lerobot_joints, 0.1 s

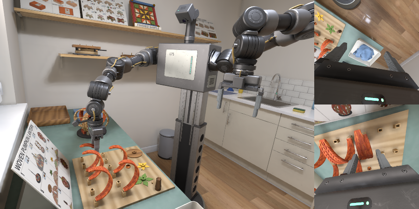R joints 79 -1 -114 40 -65 10 -23, 638 -119 152, 2 -1 -100, -36 -93 0, 53. L joints 138 57 -133 117 -78 21 143, 431 429 443, 0 0 -100, 0 100 0, 110. Torso joints 880. Base. Camera 1082 578 598, -77 -59 -25, -62 78 7
{"right_j1.pos": 79.5, "right_j2.pos": -1.1, "right_j3.pos": -114.4, "right_j4.pos": 39.9, "right_j5.pos": -65.4, "right_j6.pos": 9.7, "right_j7.pos": -23.4, "right_grip.pos": 48, "left_j1.pos": 137.9, "left_j2.pos": 57.3, "left_j3.pos": -133.1, "left_j4.pos": 117.4, "left_j5.pos": -78.5, "left_j6.pos": 20.8, "left_j7.pos": 142.8, "left_grip.pos": 100, "t1.pos": 879.6, "forward.pos": 0.0, "left.pos": 0.0, "turn_left.pos": 0.0}

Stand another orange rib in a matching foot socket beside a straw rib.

{"right_j1.pos": 79.5, "right_j2.pos": -1.1, "right_j3.pos": -114.4, "right_j4.pos": 40.0, "right_j5.pos": -65.4, "right_j6.pos": 9.6, "right_j7.pos": -23.4, "right_grip.pos": 12, "left_j1.pos": 137.9, "left_j2.pos": 57.3, "left_j3.pos": -133.1, "left_j4.pos": 117.5, "left_j5.pos": -78.5, "left_j6.pos": 20.8, "left_j7.pos": 142.8, "left_grip.pos": 100, "t1.pos": 879.6, "forward.pos": 0.0, "left.pos": 0.0, "turn_left.pos": 0.0}
